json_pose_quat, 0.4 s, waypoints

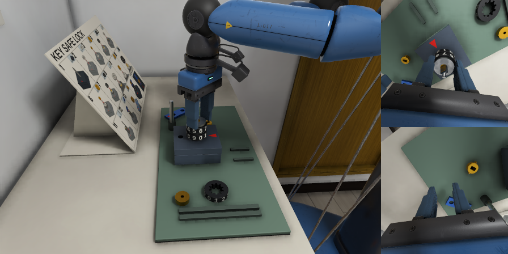R 476 -195 78, 0 0 -100, 28 96 0, 34. L 516 -1 114, 0 0 -100, 70 71 0, 40. Base. Camera 576 501 426, -7 -83 -55, -100 7 1
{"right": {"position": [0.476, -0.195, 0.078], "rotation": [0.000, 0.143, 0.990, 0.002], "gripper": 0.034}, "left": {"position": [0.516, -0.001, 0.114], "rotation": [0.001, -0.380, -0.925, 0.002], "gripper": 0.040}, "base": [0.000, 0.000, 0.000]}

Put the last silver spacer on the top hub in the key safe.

{"left": {"position": [0.516, -0.001, 0.113], "rotation": [0.000, -0.380, -0.925, 0.002], "gripper": 0.055}}
